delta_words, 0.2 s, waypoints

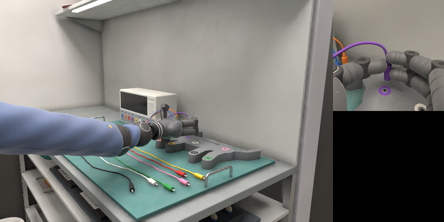R 86 241 997, 64 5 77, 77 0 -64, 1, tips 0 -14 159, 15 6 160, -15 13 161. Base. Camera 1230, 0 19 98, 100 0 0

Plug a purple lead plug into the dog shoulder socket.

R left 2 down 9 away 1 tipaway 1 tipleft 1 close 1t500515491i500488493m500487493 B500500500
